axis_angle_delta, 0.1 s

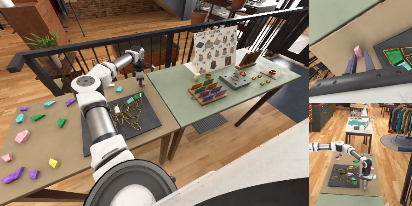R 853 -194 39, 0 0 -100, -97 24 0, 23. Base. Camera 241 -31 575, 59 -26 -76, -40 -92 0

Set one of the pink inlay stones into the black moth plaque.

position: -2.0 1.8 2.0; rotation: 0.00 0.00 -1.00 6.9; gripper: 1.2
